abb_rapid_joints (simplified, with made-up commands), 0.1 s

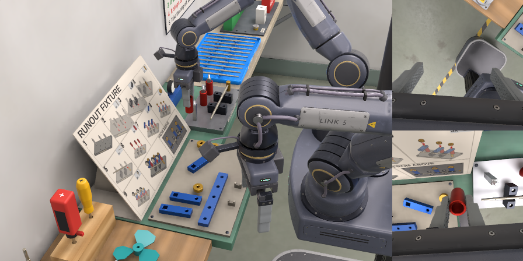R joints 4 42 25 88 -39 65 38, 515 -133 947, 0 0 -100, -2 -100 0, 25. L joints -23 -31 -33 110 -36 93 16, 209 415 1110, 0 0 -100, 42 -91 0, 110. Torso joints 516. Base. Camera 102 1078 1775, 25 -76 -59, -96 -28 -4
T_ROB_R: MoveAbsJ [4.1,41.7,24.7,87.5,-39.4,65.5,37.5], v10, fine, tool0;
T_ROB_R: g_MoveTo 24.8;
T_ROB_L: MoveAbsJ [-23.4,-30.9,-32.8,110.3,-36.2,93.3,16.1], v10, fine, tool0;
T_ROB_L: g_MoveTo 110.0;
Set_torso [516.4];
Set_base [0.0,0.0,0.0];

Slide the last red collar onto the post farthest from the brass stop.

T_ROB_R: MoveAbsJ [9.0,38.7,24.4,86.4,-38.0,67.1,30.5], v400, fine, tool0;
T_ROB_R: g_MoveTo 0.0;
T_ROB_L: MoveAbsJ [-23.4,-30.8,-32.8,110.3,-36.2,93.2,16.2], v10, fine, tool0;
Set_base [0.1,-0.1,0.0];
